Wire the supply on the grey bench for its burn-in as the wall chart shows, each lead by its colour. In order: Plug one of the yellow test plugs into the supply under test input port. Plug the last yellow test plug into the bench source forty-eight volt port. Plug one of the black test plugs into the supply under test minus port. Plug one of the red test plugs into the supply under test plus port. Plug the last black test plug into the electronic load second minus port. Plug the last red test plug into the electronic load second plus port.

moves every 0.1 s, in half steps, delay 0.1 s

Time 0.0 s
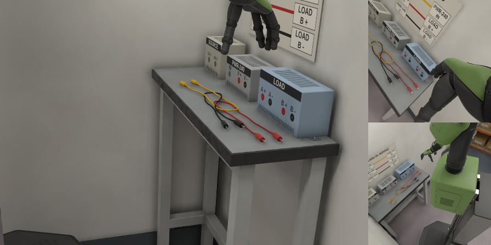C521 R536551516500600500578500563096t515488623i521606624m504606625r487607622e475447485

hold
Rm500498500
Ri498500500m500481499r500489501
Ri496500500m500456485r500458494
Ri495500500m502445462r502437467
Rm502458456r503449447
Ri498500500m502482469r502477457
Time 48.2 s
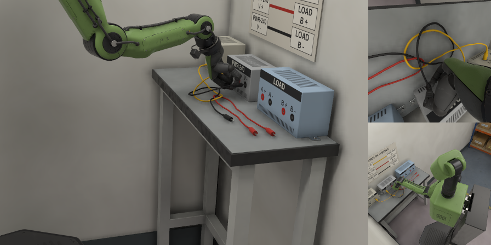C521 R547601611584551483474566571002t517534606i518557609m507544565r490543558e454561565

hold
Rt500505497i501493496m500500501
R502498502504506502500t500509495i502490494
R504498504508510502500m500500499r500500499
R508498506506508502500t500510495i502489494
R510498504t501512494i503487493m500501498
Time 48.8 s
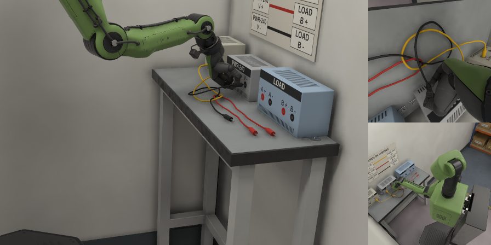C521 R547601611583553481477563574002t517534606i518557608m507544565r490543557e454561565

R510498504t501514493i503485491r500501499
R512498504t502516491i504483489
R514498504t502518489i504482487
R512496504t502520488i504480486
R514496504t502521487i505479485
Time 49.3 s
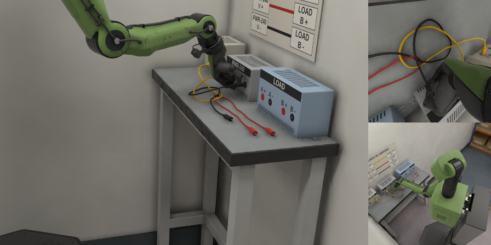C521 R548601612582553481477563574002t518534606i519557608m507545563r490544556e456560566

R516498504
R518498506500500498500
R520496506
R520496506
R520496504
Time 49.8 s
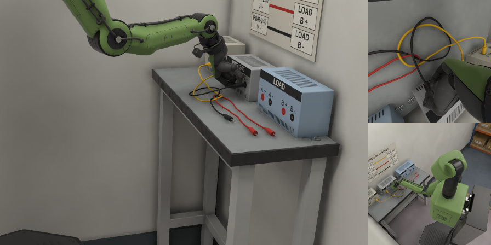C521 R549601613582553480477563574002t518534606i519556608m507545563r490544556e457559567

R518498504
Ri504480487
R514498500
hold
R512500500t501516491i503485491
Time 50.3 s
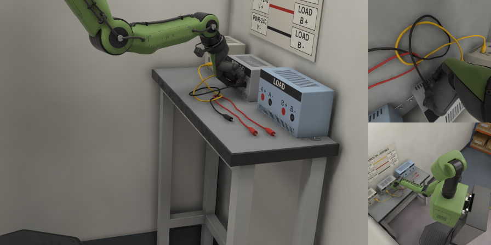C521 R550601613582553480477563574001t518535606i519556607m507545563r490544556e458559567

R504502500t500506497i501494497
R496504500500500500500t500499500i500501500
R494504500t500497500i500502500
Rt500496502i499504500
R496500502500500500500t500495501i499505500
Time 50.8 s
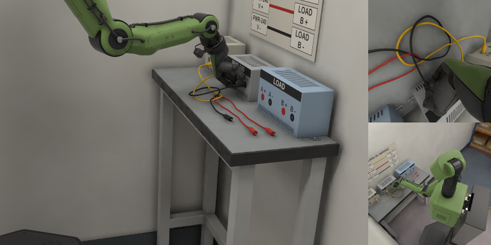C521 R549601613582553481477563574004t518533606i519557607m507545563r490544556e457559567

R498500500t500494501i499507500m500499505r500498504
R494502494500496494500t500497499i499506500m500500506r500499505
R490504486500492490500m500500506r500499505
R490502488500494492500m499500505r500499505
R496500496500498496500m499499504r500499504
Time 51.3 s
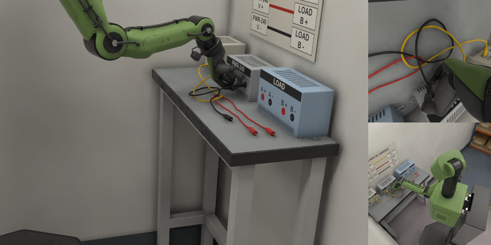C521 R548602612585550483477564573013t518527607i517566608m507545569r490542561e454561565

Rm500499504r500499504
Rm500500502r500499502
Rt500504500i501496500m500500502
R502498500502502500500t500505500i501495500
R502500500504504498500
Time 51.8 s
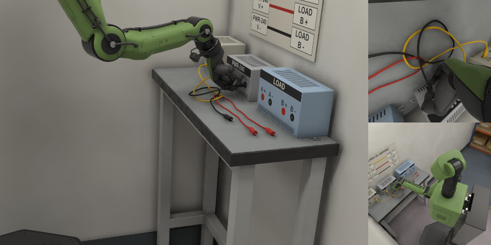C521 R548602611586549483478564574008t518530607i518563608m506544574r490540566e454562564

Rt500503500i500495500
Ri500495500
Rt500502500i500495500
Rt500497500i501495500
Rt500505496i501493496m500500498r500500499
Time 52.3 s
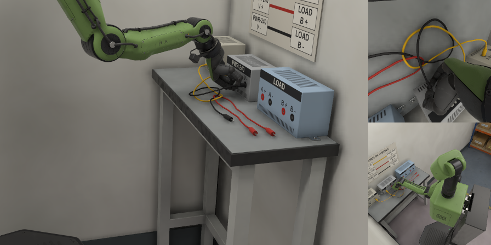C521 R548602611586548483479563575003t518533607i518558608m506544574r490540566e453562564

Rt502514492i503487491m500500497r500500497
Rt503521488i504483487m500500497
R500498500m500500497r500500497
R502496500498500504500t503521488i505480486m500500497r500500497
R502496502496502508500m500500497
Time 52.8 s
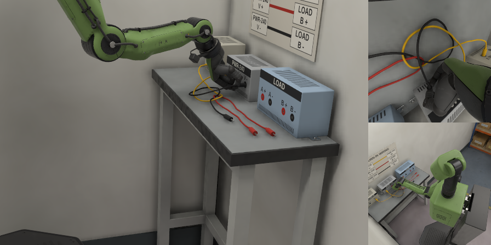C521 R548602612586549483479563575002t518534606i518557608m506544571r490540562e453562564

R506496502m500500497r500500497
R508496502
R512494502500500500500m500500497r500501497
R514494504
R516494504m500500497r500501498
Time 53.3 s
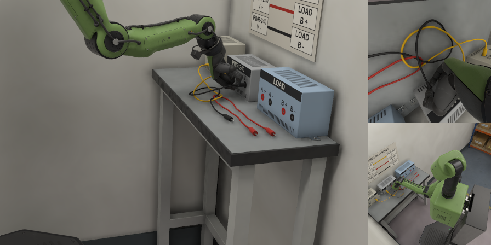C521 R548601612583552481477564573001t519534606i518557608m506544566r490541558e455560566

R518496504
R518494504500500498500m500501498r500501499
R518494504
hold
hold
R512496500
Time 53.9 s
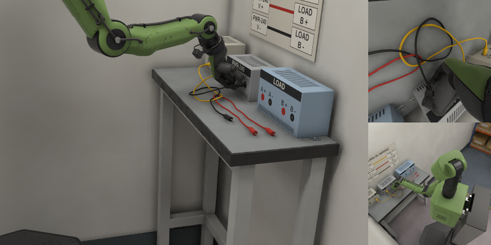C521 R549601612583552481476564573002t520534606i518557608m506545563r490542556e457560566

R506498498
R502500498
R498502496
R498502494
Rt500520488i505479484r499501499
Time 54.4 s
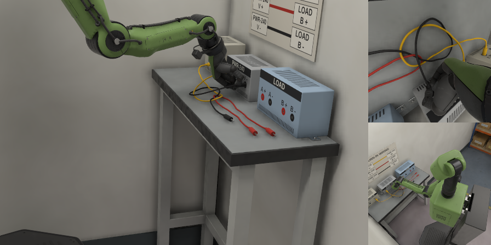C521 R549601612584551482477564573002t519535606i518558609m506545563r490542556e456560566

R498500498
R498500496
hold
R498502498t500518489i504480485
Rt500508496i502490495
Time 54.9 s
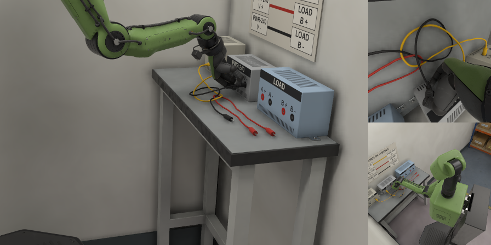C521 R549601612584551482477564573001t519535606i518558609m506545563r489543555e456560565

Rt500499500i499500500
Rt500498500i499502500
Rt501496501i500503500
Rt501496500i500504499
Rt500493501i499508499m500499504r500499503
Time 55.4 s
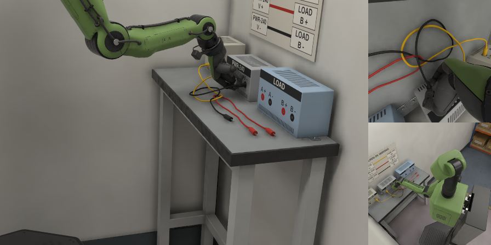C521 R548602611584551482477564573006t519532607i518560609m506545563r489543555e455561565

Rt499497500i499506499m500500506r500499505
Rm500500506r501499505
Rm500500506r501499505
R500498500t499500499m500499505r500499505
R490486504502500500500i500499500m500499504r500499505
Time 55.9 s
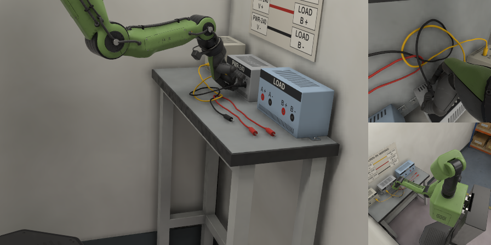C521 R548602611584551482477564573013t518528607i517567608m506544570r490542561e455561565

R476468506504502502500r500499503
R468454482510512500500
R468446446516526498500
R478450414522538494500
R492456398524544492500
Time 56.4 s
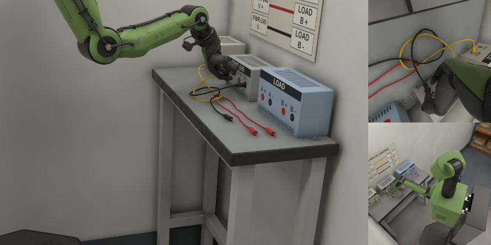C521 R542593607582553478484558580012t517528606i517566608m506543574r490540566e450564561

R508470390526548490500
R520484388526548490500
R528496386526548490500
R536504386528546490500
R542516390530544492500
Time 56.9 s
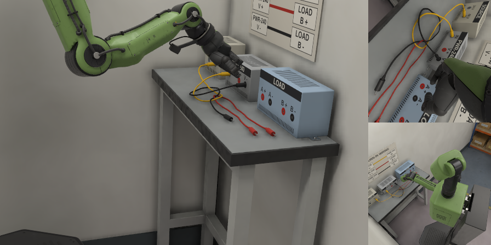C521 R544586578572555457525537590012t517528606i517566608m506543574r490540566e449565536

R548532398532544494500
R552542406536542496500
R552548410538540496500
R546540420536536496500
R538524430532530496500
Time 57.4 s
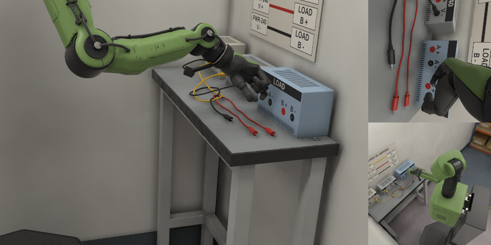C521 R556595551556566451560508579012t517528606i517566608m506543574r490540566e454558517

R524508456520518496500
R508502482508508498500
hold
R500498500
hold
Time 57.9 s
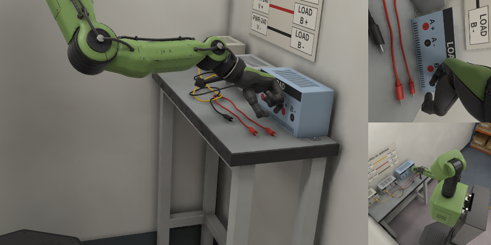C521 R561599541550573454572494569012t517528606i517566608m506543574r490540566e456555512

hold
R504526500500498500500t500497500i500503500
R506552500502496502500
R504556502t500498500
R502544502502498502500
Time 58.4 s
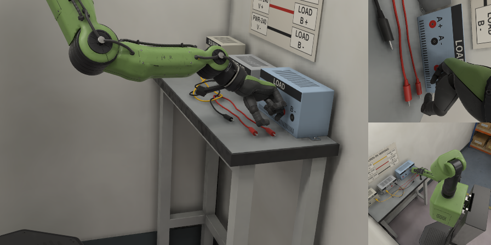C521 R562606541551573455571494570015t517525606i517568608m506543574r490540566e456556515

R500530500
R498520500
R498510502
R498504502500500500500
R500504500
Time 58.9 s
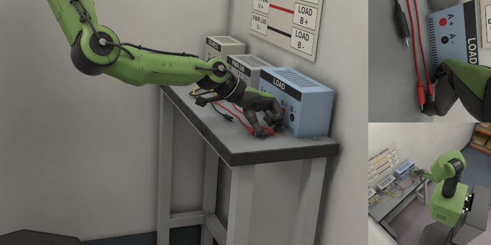C521 R562612541551574456570494571016t516525606i517569608m506543574r490540566e456557518

hold
R500502500500498500500t502504501i500496500
R494502498496492496500i500495500
R490502496492484490500i500495500
R492502496490480488500t502503500i501496500
R496502498488480486500t502502500
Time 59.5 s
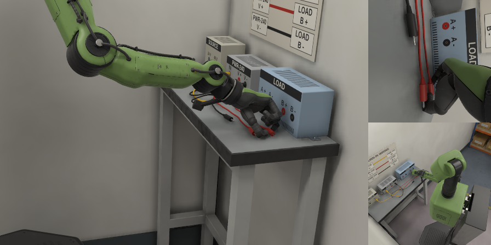C521 R561612541557570458564494577009t516529606i518564608m506543574r490540566e455558516

R498502498488480486500
R498504498490482486500t501501500
R500504498494488492500t501500499i500497498
Rt501503499i501494497m500500497r500500497
Rt501505498i501492496
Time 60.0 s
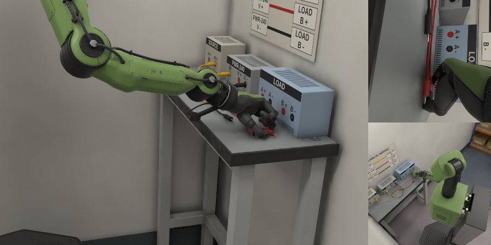C521 R561612541570560462552495585006t517531605i518561607m506543573r490540565e452558513

R500502500i501494498m500500497r500500497
Rt502506498i501495499m500500497r500500497
Rt501504499i500498500m500500498r500500498
R502502504504506504500t500500499i500499500m500500501r500500501
R502502506506510508500t500497499i500501499
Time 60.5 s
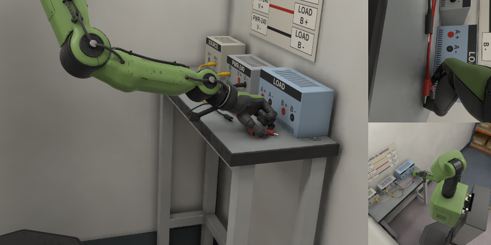C521 R561612541569561461552495585002t517533605i519558606m506543569r490540561e452558513

Rt500497500i500501499
hold
hold
Rt501500500
Rt502499501i499502502m500500503r500500503
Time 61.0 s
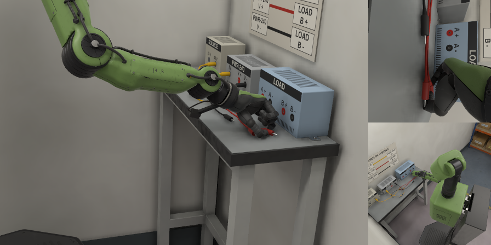C521 R561612542566564460556495583005t516531605i519559605m506543571r490540563e453558514

Rt502503502i500498503
hold
Rt501504501i500496501
Rt501501499i500499499
Rt502504498i501496497m500500498r500500498
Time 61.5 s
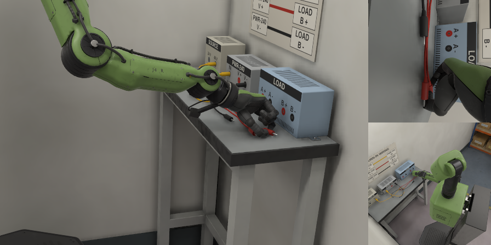C521 R561611542566564460555494583004t516532607i518558609m506543574r490540566e452558514

Rt502507496i502494495m500500497r500500497
R500494502498500500500i501493496m500500497
R498482508496498500500t502507497i501493497m500500497r500500497
R490464522488492498500t501506497i500494498m500500497r500500497
R476454540480486498500t500503498i500497499m500500497
